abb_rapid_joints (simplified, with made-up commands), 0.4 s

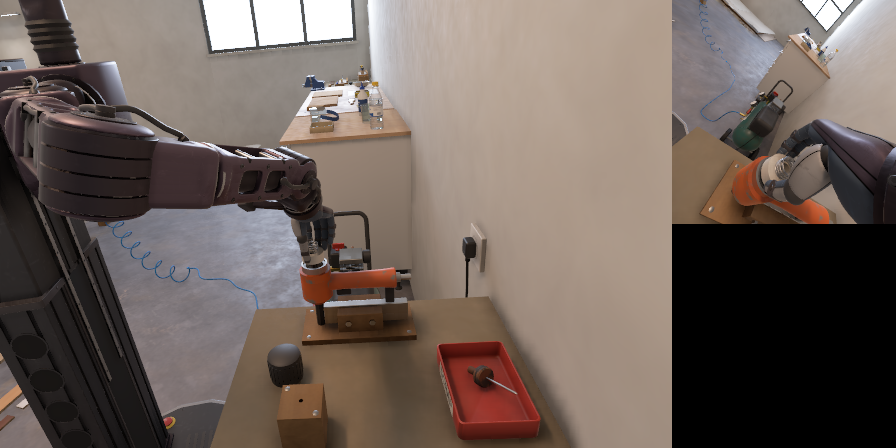R joints 89 63 -109 115 97 -38 -28, 423 -147 176, 1 -1 -100, 30 95 -1, 31, tips 13 17 105, 18 60 105, 3 62 105, -11 56 102, -23 57 92. Torso joints 720. Base. Camera 398 -809 524, 11 90 -41, 98 -15 -9
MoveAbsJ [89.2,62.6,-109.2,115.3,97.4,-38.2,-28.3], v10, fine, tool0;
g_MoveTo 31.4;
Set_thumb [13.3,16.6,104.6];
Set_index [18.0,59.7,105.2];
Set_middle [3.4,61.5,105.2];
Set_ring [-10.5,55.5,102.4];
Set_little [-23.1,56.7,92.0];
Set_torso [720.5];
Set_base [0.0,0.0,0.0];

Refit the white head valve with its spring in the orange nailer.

MoveAbsJ [90.2,60.3,-110.4,115.1,93.2,-40.7,-23.4], v30, fine, tool0;
g_MoveTo 16.9;
Set_thumb [14.6,31.7,101.5];
Set_index [17.3,51.8,104.1];
Set_middle [3.7,55.7,103.5];
Set_ring [-10.4,55.7,102.3];
Set_little [-23.0,56.5,92.0];
Set_base [-0.1,0.0,0.0];
